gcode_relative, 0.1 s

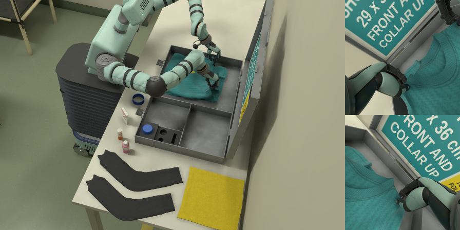R 629 -71 78, 0 0 -100, 100 0 0, 0, tips 14 37 102, 17 48 105, 4 46 104. L 599 126 80, 2 -1 -100, -100 -6 -2, 0, tips 14 -35 102, 18 -48 105, 4 -48 104. Base. Camera 685 -1351 1426, -11 61 -79, 96 26 6

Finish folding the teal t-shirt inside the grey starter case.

T1 G91 G1 X-0.2 Y-1.3 Z6.9
T2 G91 G1 X0.7 Y-1.3 Z7.1 A-0.1 B-0.7 C-0.6 S0.0
